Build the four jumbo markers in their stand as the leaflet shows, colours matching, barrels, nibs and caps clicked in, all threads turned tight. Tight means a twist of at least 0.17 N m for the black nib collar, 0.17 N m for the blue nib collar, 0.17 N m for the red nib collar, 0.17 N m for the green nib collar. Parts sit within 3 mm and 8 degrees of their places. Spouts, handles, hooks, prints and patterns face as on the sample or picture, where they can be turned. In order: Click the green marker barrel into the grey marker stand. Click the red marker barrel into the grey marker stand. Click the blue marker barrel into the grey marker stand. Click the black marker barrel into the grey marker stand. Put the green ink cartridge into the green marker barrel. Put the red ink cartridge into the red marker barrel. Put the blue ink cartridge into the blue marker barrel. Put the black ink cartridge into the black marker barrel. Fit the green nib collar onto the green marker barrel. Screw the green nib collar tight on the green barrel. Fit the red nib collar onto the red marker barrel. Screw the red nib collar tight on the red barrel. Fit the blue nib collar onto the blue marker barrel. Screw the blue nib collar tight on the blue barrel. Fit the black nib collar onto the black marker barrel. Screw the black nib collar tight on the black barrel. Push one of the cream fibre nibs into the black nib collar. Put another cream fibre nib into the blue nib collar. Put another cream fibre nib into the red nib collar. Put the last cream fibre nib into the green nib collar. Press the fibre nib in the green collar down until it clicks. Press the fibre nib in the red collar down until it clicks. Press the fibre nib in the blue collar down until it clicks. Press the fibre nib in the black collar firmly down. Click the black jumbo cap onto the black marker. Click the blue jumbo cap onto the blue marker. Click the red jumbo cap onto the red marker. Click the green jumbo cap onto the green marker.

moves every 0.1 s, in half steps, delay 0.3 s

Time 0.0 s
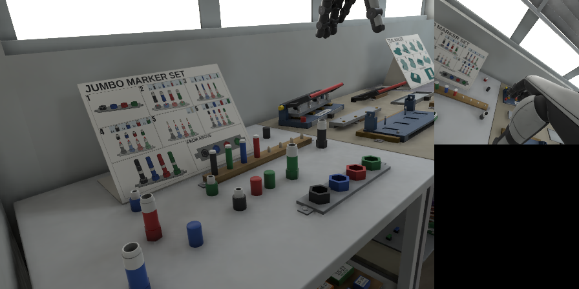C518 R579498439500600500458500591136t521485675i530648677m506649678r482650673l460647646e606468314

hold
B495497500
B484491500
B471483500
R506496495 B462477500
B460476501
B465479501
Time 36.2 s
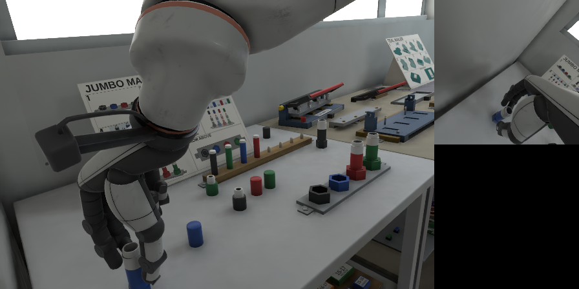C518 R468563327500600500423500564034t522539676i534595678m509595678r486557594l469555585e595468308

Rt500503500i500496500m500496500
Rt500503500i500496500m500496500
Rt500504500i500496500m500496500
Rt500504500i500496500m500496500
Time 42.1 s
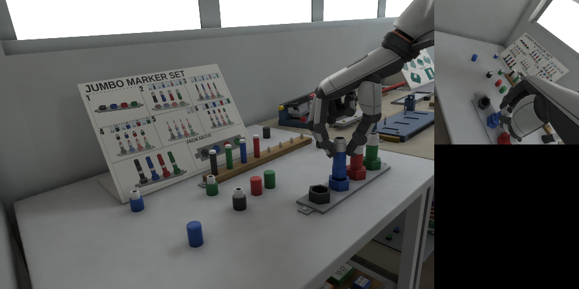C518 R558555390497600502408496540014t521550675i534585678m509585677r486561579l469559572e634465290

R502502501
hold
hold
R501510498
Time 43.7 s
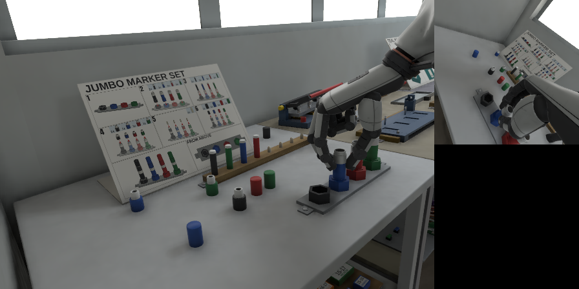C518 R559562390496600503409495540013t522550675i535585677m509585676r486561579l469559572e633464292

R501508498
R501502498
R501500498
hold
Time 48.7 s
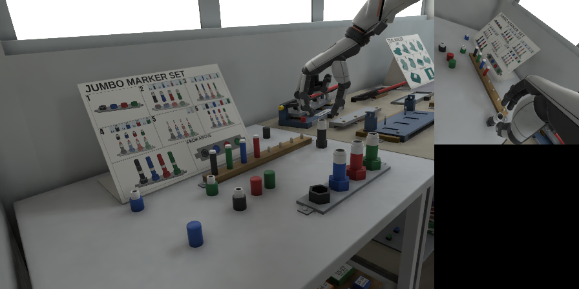C518 R571550456500600500406500534042t521535677i534598678m509598678r486557594l470556585e620473348

R502542497
R501550498
R501542498
R501528496
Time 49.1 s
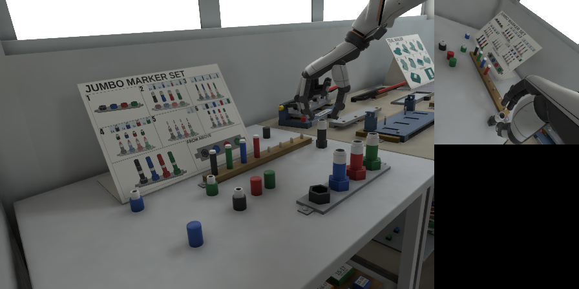C518 R571556456500600500406500534042t521535677i534598678m509598678r486557594l470556585e620473349

R501512498
R501502498
hold
hold
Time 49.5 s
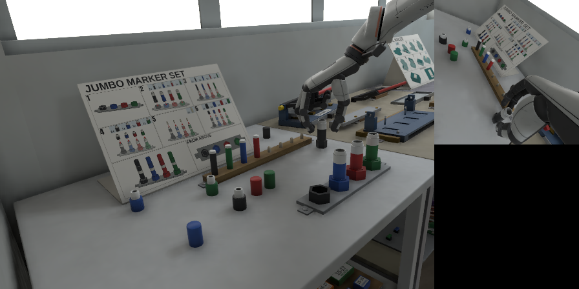C518 R571563456500600500406500534042t521535677i534598678m509598678r486557594l470556585e620474350

Rt500506500i500494500m500495500
hold
Rt500506500i500494500m500495500
Rt500505500i500494500m500495500
Rt500505500i500494500m500495500
Rt500505500i500494500m500495500
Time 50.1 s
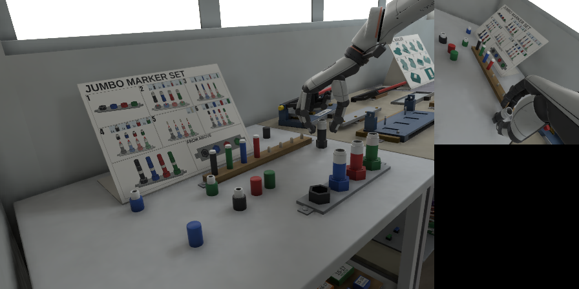C518 R571563456500600500406500534033t521539677i534593678m509594678r486557594l470556585e620474350

Rt500505500i500494500m500495500
Rt500505500i500494500m500495500
Rt500506498i499496499m500497499l500500499
Rt502521493i498491496m500492496r500501496l500500497
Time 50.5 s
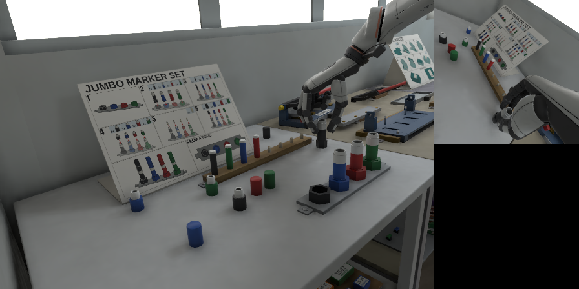C518 R571563456500600500406500534020t521545677i534586678m509588678r486557594l470556585e620474350

Rt504533487i497485494m499486493r500500496l501500496
Rt504536485i497482493m499483492r500500496l501501496
Rt504535486i496481493m499482492r500500496l501501496
Rm499482491r499500496l501501497
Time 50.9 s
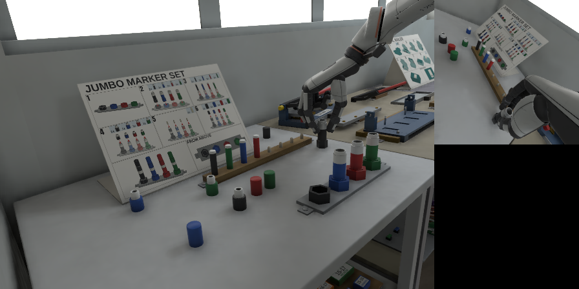C518 R571563456500600500406500534015t521548676i534583678m509586678r486557592l470556583e620474350

Ri496482493r499501496l500501497
Rr500501496l500501497
hold
R501494498t506535486r500501496l500501497
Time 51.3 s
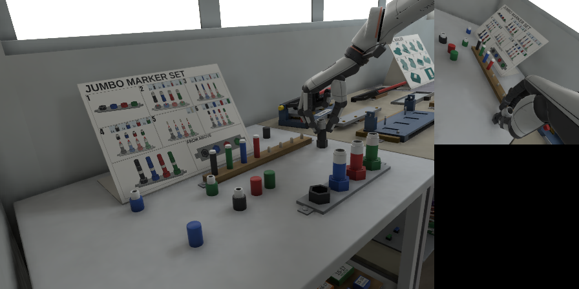C518 R571563456500600500406500534013t520549676i534582678m508586678r486557586l470557578e620474350

R501486498
R499470494
R497452490500504500500r499502498l500501498
R490440473500508500500
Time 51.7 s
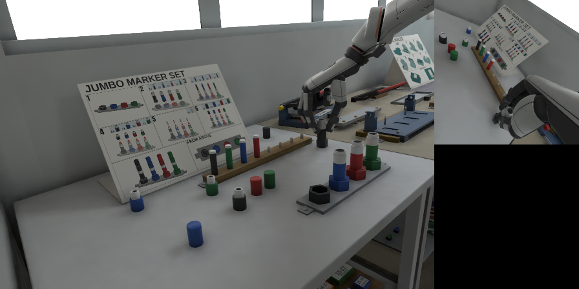C518 R571562456500600500406500534013t520549676i535582678m508585678r486558582l469558574e620474350

R481436448500512500500
R475442424500514500500
R468454406500518500500
R466468399500520500500
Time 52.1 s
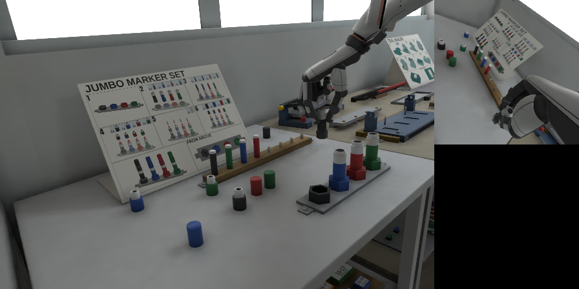C518 R570554453500600500407500537013t520549676i535582678m508585678r486560580l469560572e620471345

R464476395500522500500
R464482395498524499500
R464486395498522499500
R464488395498522499500
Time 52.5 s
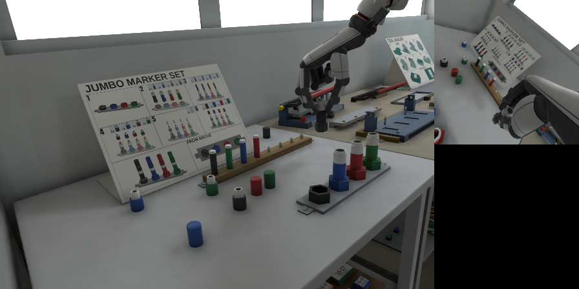C518 R562543431500600501414499551013t520549676i535582678m508585678r486560579l469560572e623463317

R462486394500522500500
R464488398499520502500
R466492402497518500500
R471496413497514500500
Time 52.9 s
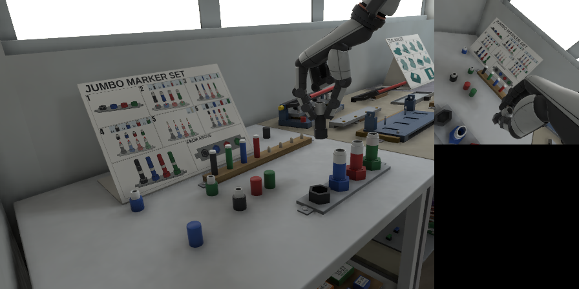C518 R554540408501600501425499566013t520549676i535582678m508585678r486560579l469560572e632464297

R475498431497510500500
R483504452
R490508470497502500500
R495506486497502500500
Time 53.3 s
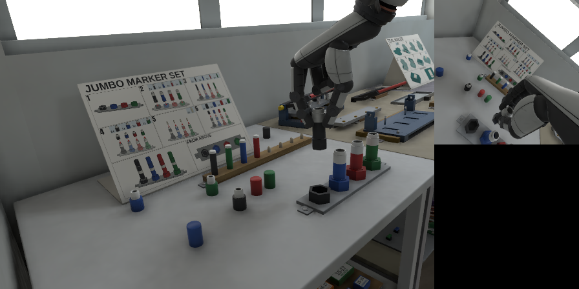C518 R546539388500600502433498575013t521549676i535582678m508585678r486560579l469560572e643466290

R498502496
hold
hold
hold
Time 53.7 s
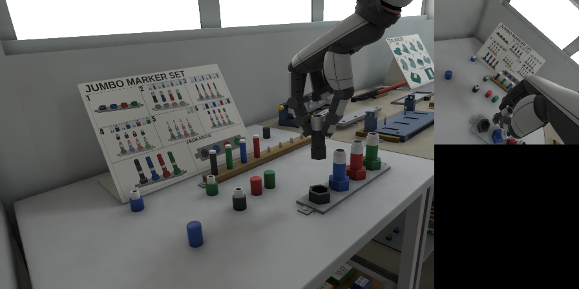C518 R544540382500600501435499576013t521549676i535582678m508585678r486560579l469560572e645467290

Rt507535486i495482493r500501500
hold
R503500502
hold
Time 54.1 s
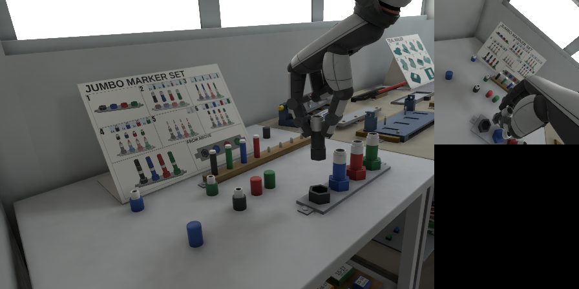C518 R544540382500600501435499576013t521549676i535582678m508585678r486560579l469560572e645467290

hold
hold
R501512498
R502528494499502502500
